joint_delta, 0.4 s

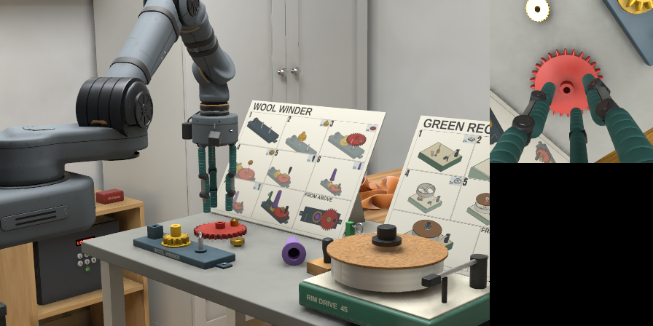R joints 21 -48 46 89 -14 54 -80, 581 130 69, -1 0 -100, -100 -3 1, 41. Torso joints 750. Base. Camera -551 -1209 482, 66 73 -18, 74 -68 -2

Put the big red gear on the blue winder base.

R491513526474497493479500 B500500500
